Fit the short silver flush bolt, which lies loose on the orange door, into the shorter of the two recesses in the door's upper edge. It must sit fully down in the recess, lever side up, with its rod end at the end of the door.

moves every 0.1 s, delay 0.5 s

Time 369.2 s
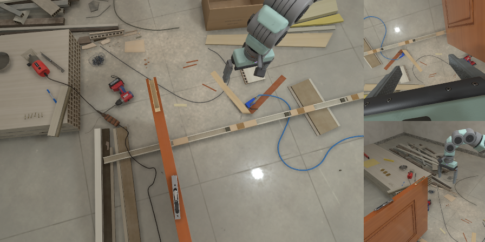C575 R554692340500600500403500478110e591625379

hold
B502501497
B508504490
B516507481
B523511472
B531514463
B538517455
B544519447
B549521441
B553523435
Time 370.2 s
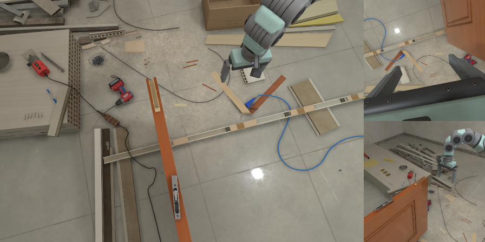C575 R551692340500600500402500482110e590625377

B557525431
B560525428
B562526426
B563526424
B563526424
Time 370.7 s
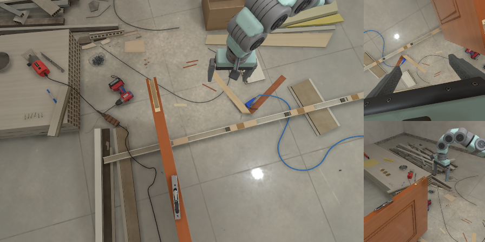C575 R539692337500600500400500502110e585625367

B561525426
B559524430
B555523434
B551522438
B546520444
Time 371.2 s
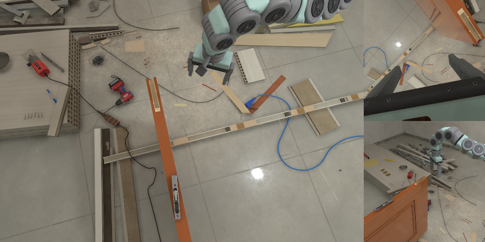C575 R520692339500600500406500533110e572625353

B541518451
B534515458
B527512466
B519509476
B511507485
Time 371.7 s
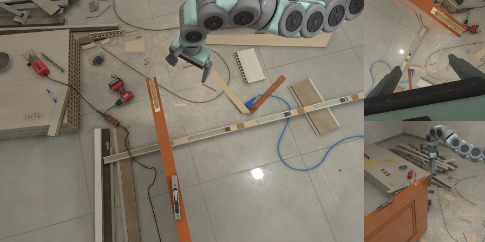C575 R505692345500600500417500555110e559625345

hold
hold
hold
hold
hold
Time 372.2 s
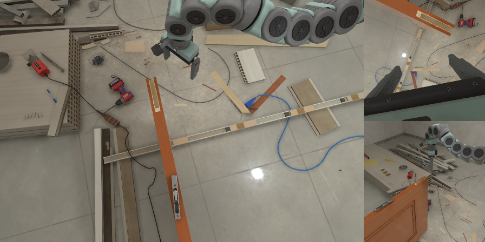C575 R499692349500600500424500564110e553625343

R500497488499497500460
R499493474498493501460
R497490461497489502460
R497490455497487502500
R496489451496487501500
R497487449496487501460
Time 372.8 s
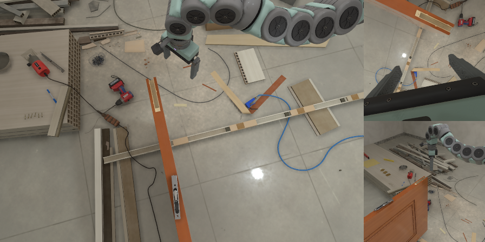C575 R500692349500600500424500565110e553625342

R497487449496487502460
R497487446495486502462e494493482
R496487446495486501500
R495488445495487501500
R495488444496487502500
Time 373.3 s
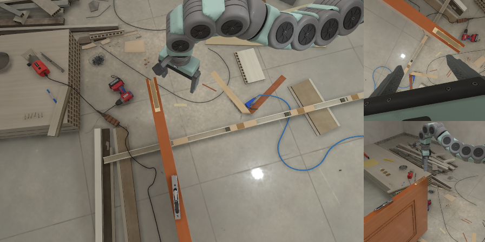C575 R498687327498600494412501547091e552620334

R496488442496486501500
R495487440495486501500
R495487439495487502500
R498488439495488502500
R497489442496489501500
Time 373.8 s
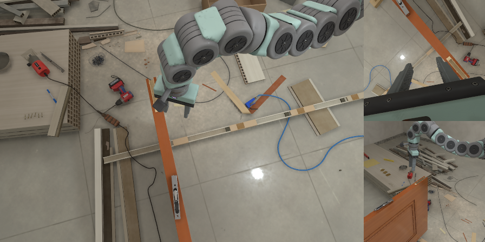C575 R496680301498599487403502525051e548616327

R497490453497491501500
R498492466497493501500
R500498482
hold
R499500500500500501500
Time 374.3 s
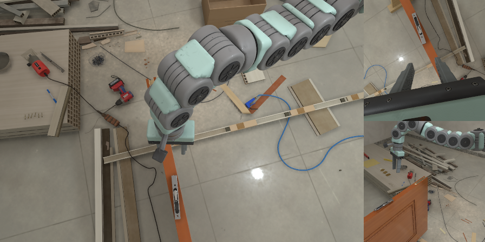C575 R495673265502598479400501498049e537600311

hold
hold
R500504501
R500508500e500508501
R500514500e500514500
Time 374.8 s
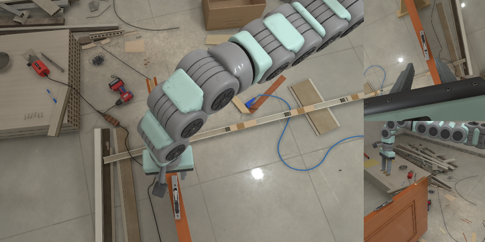C575 R494671253503597476401501490049e536594304

R500518500e500519500
R500522500e501522500
R500527500e500526500
R500529500e500527500
R500527500e501525500
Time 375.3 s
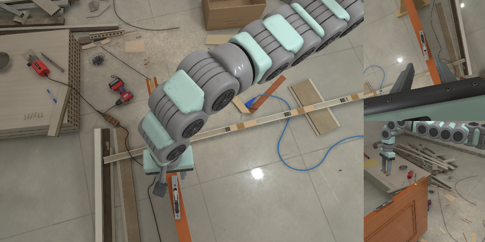C575 R494673253502597476401500490049e536596304

R499523500e500523500
R499521500e500522500
R500519500e500520501
R500521500e501521500
R499522500e500523500
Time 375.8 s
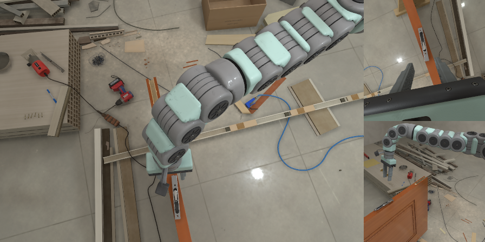C575 R494686253503597476401500490049e536608304

R500524500e500524500
R500523500e500523500
R500519500e500520500
R500519500e500519501
R500522500e500522500
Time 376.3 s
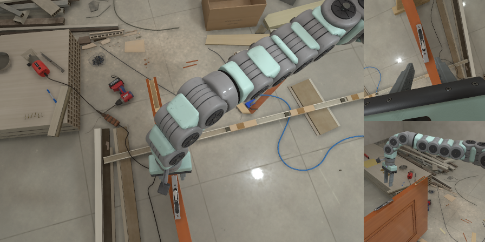C575 R494698253502597476401500490049e536620304

R500520500e500520500
R500519499e500520500
R499519500e500521501
R500517500e500519501
R500511500e500513500
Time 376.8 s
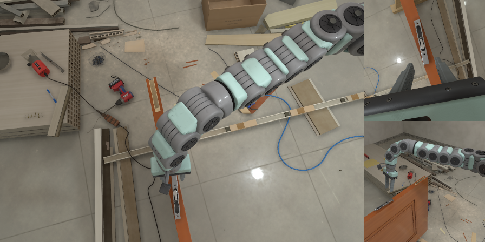C575 R494711253502597476401500490049e536635304

hold
hold
R502510492499500500488
R503519484498500500500
R503525481498500500500
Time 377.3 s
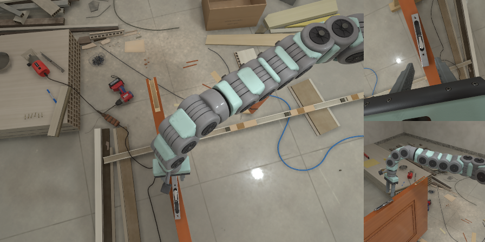C575 R494720253502597476401500490049e536644304

R502526483498500500500
R501523489
R500516494
R499508498
hold
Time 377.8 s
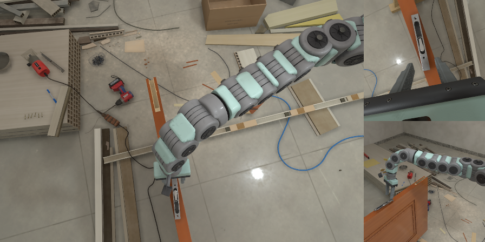C575 R495726249503597474401500490048e536648300

hold
R500500500500500500463
hold
hold
hold
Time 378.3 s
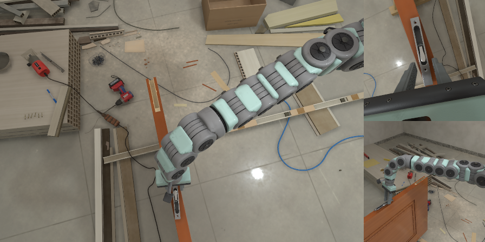C575 R495734245503596473401500490037e536652296

hold
hold
R501500500
R501495500499499500500
R502488501499497500500
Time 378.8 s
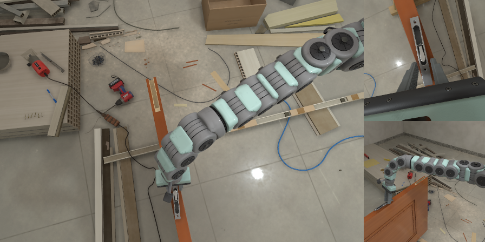C575 R495734245503596473401500490026e537652296

R506482504498493500500e500498513
R512479506497488499500e499500517
R515480509495485499500e499503519
R516484509495484498500e498498519
R509490505497489498500
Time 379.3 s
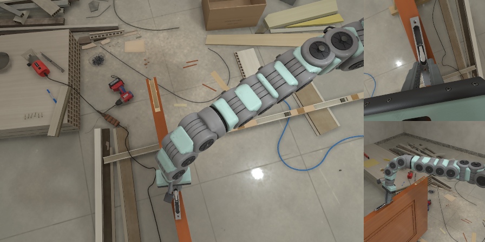C575 R495733245503596472401500489020e537651298

R503497503
hold
R500500500
B499499500
B496495499
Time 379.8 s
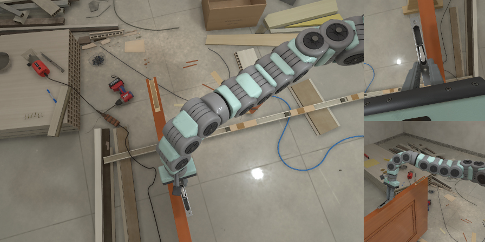C575 R502723248511594468406499467020e537651306

B491488497
B484479494
B478471492
R500500502499500500500 B473463490
B470457489
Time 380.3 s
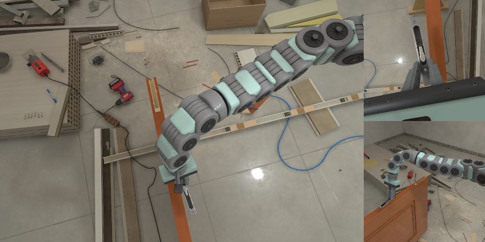C575 R502723249512594468406500465020e536650307

B467453488
B465449486
B464447486
B464447486
R500500499 B465448486
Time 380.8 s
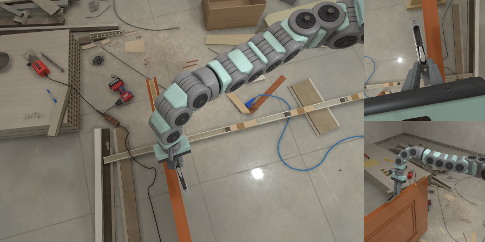C575 R496723268511594468405500467020e531651325

B468451487
B471455489
B474461490
B479469492
B485477494
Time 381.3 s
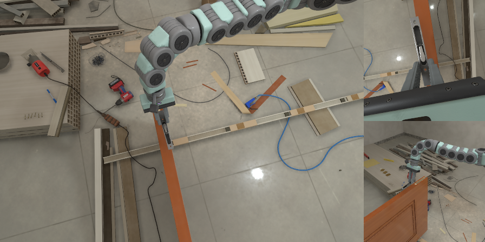C575 R482723311510594467404500472020e521651366

B490485496
hold
hold
hold
hold
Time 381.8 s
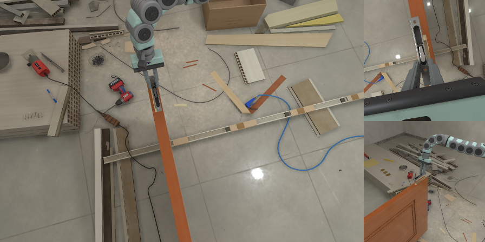C575 R472723346508594466403500477020e513651400

hold
hold
R498508502
R495517503
R496523503
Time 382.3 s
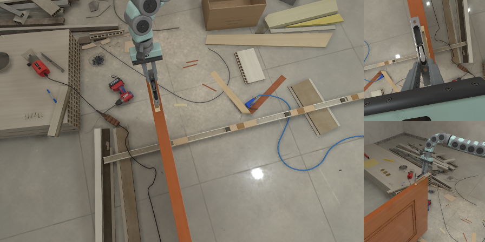C575 R471723351508594466403500477020e512651405

R497525501
R499520501
R499511500
R499504501
hold
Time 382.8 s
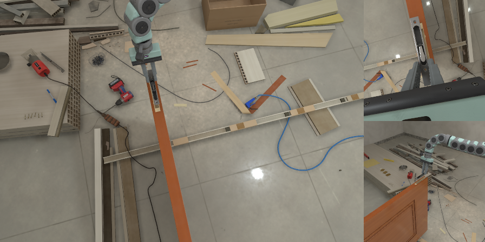C575 R470728352508594466403500477020e511653404

hold
hold
R500502500
R500504499
R500504498
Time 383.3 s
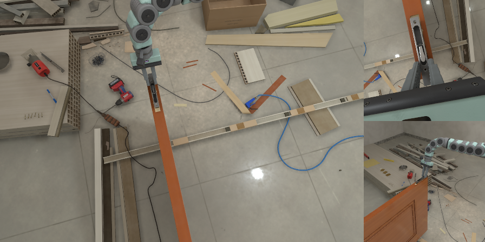C575 R469735353508594466403500477020e511656404

R500502497
R500501496
R501501496
R501501496
R501501496
R500500495
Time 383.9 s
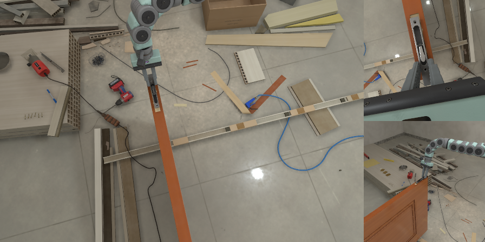C575 R469737353508594466403500477020e511657403

R500500496
R500500497
hold
hold
hold
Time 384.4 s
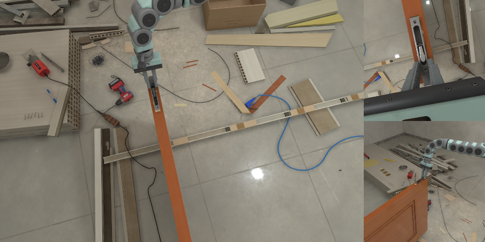C575 R470738350508594466403500477020e511657401

hold
hold
R501499499
hold
hold
R500500499
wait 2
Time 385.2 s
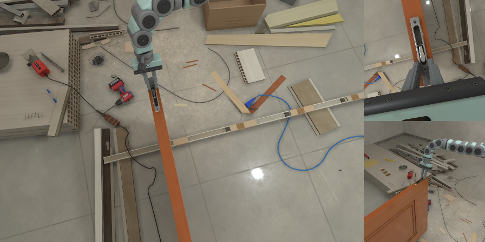C575 R470738349508594466403500477020e511657401

R500500498
R500500498500500500512
hold
hold
hold
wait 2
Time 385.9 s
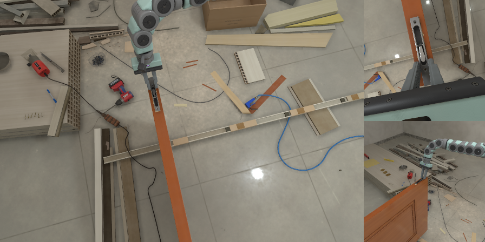C575 R470738349508594467403500477020e511656400

R500498500
R500493500
R500492501500500500468
R499495503
R500498503
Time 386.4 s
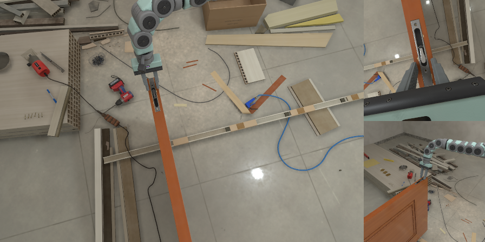C575 R470738349508594467403500477032e511656400

R499500504
R499502504
R499503503
R500504501
R500504501
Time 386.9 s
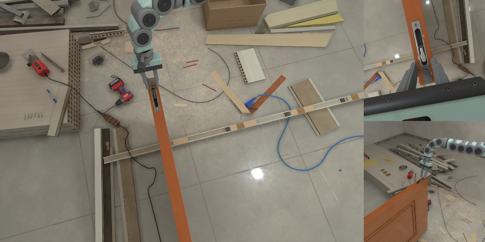C575 R470735350508594467403500477032e511655401

R500504500
R500505500
R500505499
R500503499
R501503498
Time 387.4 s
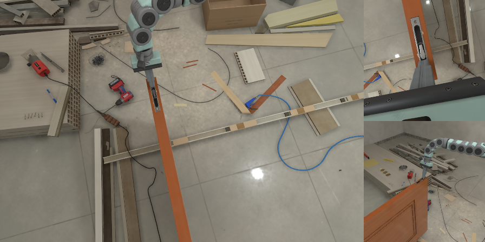C575 R470737351508594467403500477000e511657402

R501503497
R501500496
R501496497
R501483499500500500540e499489503
R499466503500500500540e499479507
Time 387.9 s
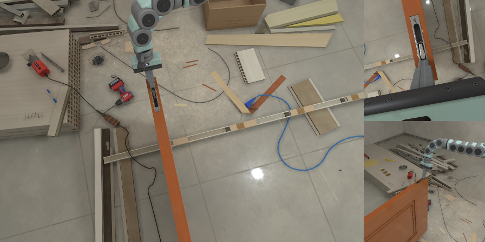C575 R470738351508594467403500477000e511657402

R498455503500500500540e498474507
R500453502499500499540e499472506
R501464501499500499540
R502482501500500499540
R502496499500500499533
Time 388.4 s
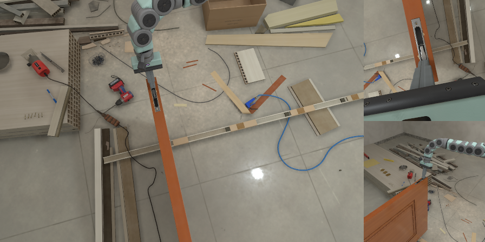C575 R470733350508594467403500477000e511652402

hold
hold
hold
hold
hold
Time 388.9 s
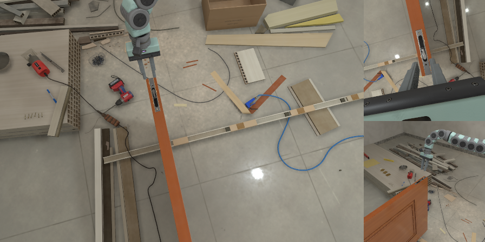C575 R470716351507594466403500478035e511644404

hold
hold
hold
hold
hold
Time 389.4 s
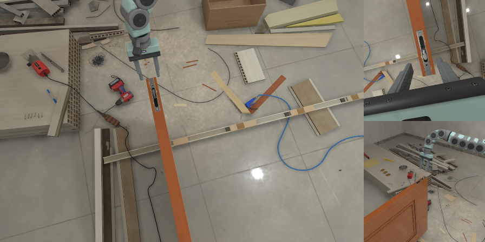C575 R470716351508594466403500478055e511644404

hold
hold
hold
hold
hold
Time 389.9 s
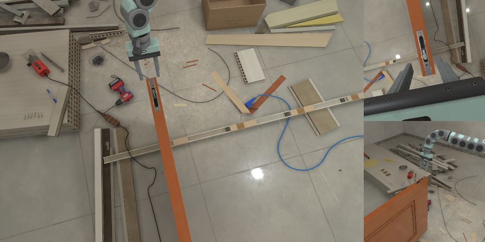C575 R470716351508594466403500478055e511644404

done
